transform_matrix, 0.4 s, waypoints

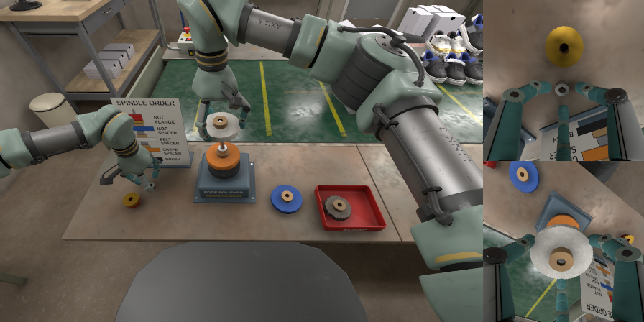R 510 58 1041, 0 0 -100, -1 100 0, 90, tips 0 -57 147, 46 23 146, -46 23 147. L 485 305 822, 0 0 -100, 0 100 0, 44, tips 0 30 146, 26 -15 147, -26 -15 147. Base. Head 0 50. Camera 104 2 1385, 64 0 -77, 0 -100 0
right matrix: -1.000 -0.008 0.002 0.510 -0.008 1.000 -0.002 0.058 -0.002 -0.002 -1.000 1.041; gripper: 0.090; thumb: 0.000 -0.057 0.147; index: 0.046 0.023 0.146; middle: -0.046 0.023 0.147
left matrix: -1.000 0.000 0.003 0.485 0.000 1.000 -0.001 0.305 -0.003 -0.001 -1.000 0.822; gripper: 0.044; thumb: 0.000 0.030 0.146; index: 0.026 -0.015 0.147; middle: -0.026 -0.015 0.147
base: 0.000 0.000 0.000
head: 0.000 0.873

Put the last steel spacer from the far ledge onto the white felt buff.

right matrix: -1.000 -0.008 0.002 0.509 -0.008 1.000 -0.001 0.058 -0.002 -0.001 -1.000 1.025; gripper: 0.076; thumb: 0.000 -0.042 0.146; index: 0.029 0.011 0.144; middle: -0.029 0.011 0.144
left matrix: -1.000 -0.008 -0.006 0.485 -0.008 1.000 -0.002 0.304 0.006 -0.002 -1.000 0.810; middle: -0.026 -0.015 0.146
head: 0.000 0.871
